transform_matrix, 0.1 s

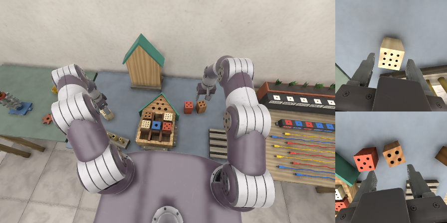R 557 -148 978, 0 0 -100, 17 -99 0, 65. L 446 456 923, 0 0 -100, -58 -81 0, 65. Base. Camera 10 10 1755, 49 5 -87, 11 -99 0
right matrix: 0.986 0.166 0.003 0.557 0.166 -0.986 -0.003 -0.148 0.002 0.003 -1.000 0.978; gripper: 0.065
left matrix: 0.812 -0.583 -0.001 0.446 -0.583 -0.812 0.005 0.456 -0.004 -0.003 -1.000 0.923; gripper: 0.065
base: 0.000 0.000 0.000

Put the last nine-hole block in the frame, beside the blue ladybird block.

left matrix: 0.812 -0.583 0.001 0.445 -0.583 -0.812 0.007 0.456 -0.003 -0.006 -1.000 0.908
